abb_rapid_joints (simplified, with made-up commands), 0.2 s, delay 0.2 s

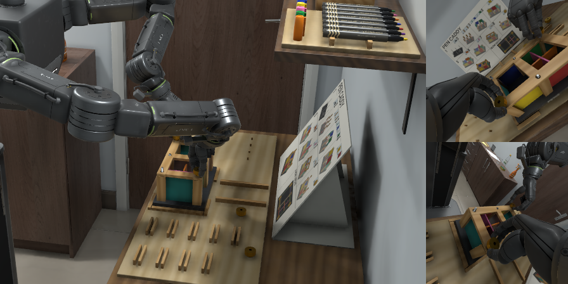R joints 83 28 -96 68 125 -75 -88, 532 -88 121, 0 0 -100, -50 87 0, 18, tips 13 23 104, 21 54 105, 5 54 105, -8 34 49, -18 33 44. L joints 96 37 -117 129 40 -75 105, 444 92 120, -1 0 -100, -100 0 1, 18, tips 12 -23 104, 20 -54 105, 5 -53 105, -8 -34 49, -18 -34 44. Torso joints 785. Base. Camera 726 -1442 868, -11 89 -44, 99 14 4
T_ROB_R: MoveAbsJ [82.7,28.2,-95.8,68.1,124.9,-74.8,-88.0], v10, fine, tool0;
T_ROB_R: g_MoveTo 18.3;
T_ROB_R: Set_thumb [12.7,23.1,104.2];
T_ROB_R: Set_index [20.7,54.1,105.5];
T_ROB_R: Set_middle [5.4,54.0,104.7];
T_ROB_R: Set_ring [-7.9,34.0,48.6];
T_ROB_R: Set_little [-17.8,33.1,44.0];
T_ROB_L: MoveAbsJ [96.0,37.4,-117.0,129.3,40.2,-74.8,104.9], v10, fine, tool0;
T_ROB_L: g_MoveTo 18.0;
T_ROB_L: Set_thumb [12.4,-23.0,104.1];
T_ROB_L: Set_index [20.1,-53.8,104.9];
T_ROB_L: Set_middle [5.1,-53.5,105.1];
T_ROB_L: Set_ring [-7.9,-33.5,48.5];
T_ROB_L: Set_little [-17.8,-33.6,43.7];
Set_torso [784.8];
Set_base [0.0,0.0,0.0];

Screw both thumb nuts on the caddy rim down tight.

T_ROB_R: MoveAbsJ [83.7,33.9,-97.7,77.5,122.9,-62.1,-72.0], v200, fine, tool0;
T_ROB_R: g_MoveTo 3.4;
T_ROB_R: Set_thumb [13.8,34.1,101.0];
T_ROB_R: Set_index [19.2,47.3,103.7];
T_ROB_R: Set_middle [5.4,49.9,103.7];
T_ROB_R: Set_ring [-8.9,35.0,47.6];
T_ROB_R: Set_little [-17.6,33.8,43.1];
T_ROB_L: MoveAbsJ [98.9,42.2,-120.8,129.8,37.6,-60.1,89.9], v100, fine, tool0;
T_ROB_L: g_MoveTo 3.1;
T_ROB_L: Set_thumb [13.4,-35.0,101.1];
T_ROB_L: Set_index [19.1,-47.8,103.9];
T_ROB_L: Set_middle [5.1,-47.5,103.1];
T_ROB_L: Set_ring [-8.9,-35.1,47.1];
T_ROB_L: Set_little [-17.8,-34.6,42.7];
